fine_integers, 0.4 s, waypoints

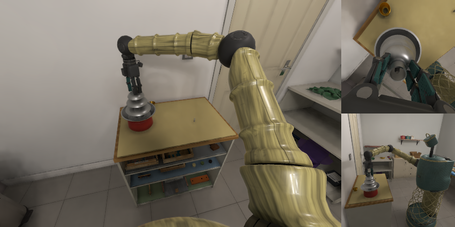R 855 -88 277, 0 0 -100, -94 -35 0, 50. Base. Camera 131 -32 629, 74 -29 -61, -36 -93 0
85544,-8788,27732,25765,-17971,11,4978,0,0,0

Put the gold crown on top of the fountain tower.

85550,-8790,27737,25763,-17978,9,6610,2,0,1
